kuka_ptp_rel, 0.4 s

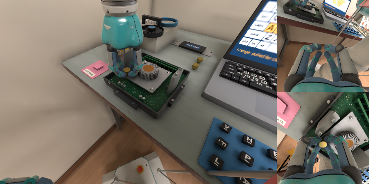R joints 96 34 -103 111 89 -60 -116, 363 -78 895, 0 1 -100, -87 -49 0, 14, tips 0 -14 123, 14 0 123, 0 14 123, -14 0 123. L joints -16 55 -45 134 -84 23 -102, 169 99 872, 19 -95 -26, -33 -31 89, 13, tips 0 14 123, 13 0 124, 0 -13 124, -13 0 123. Torso joints 477. Base. Head -21 50. Camera 148 -28 1065, 60 -23 -77, -36 -93 0

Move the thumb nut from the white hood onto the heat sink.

R: PTP_REL {A1 0.11, A2 0.09, A3 0.12, A4 0.11, A5 0.11, A6 -0.11, A7 0.01}
R: GRIP(22.9)
R: SET_thumb({thumb_x 0.0, thumb_y -3.7, thumb_z 0.3})
R: SET_index({index_x 6.3, index_y 0.0, index_z 0.6})
R: SET_middle({middle_x 0.0, middle_y 5.5, middle_z 0.6})
R: SET_ring({ring_x -6.3, ring_y 0.0, ring_z 0.6})
L: PTP_REL {A1 -0.05, A2 0.02, A3 0.00, A4 0.03, A5 0.00, A6 -0.01, A7 -0.05}
L: GRIP(13.2)
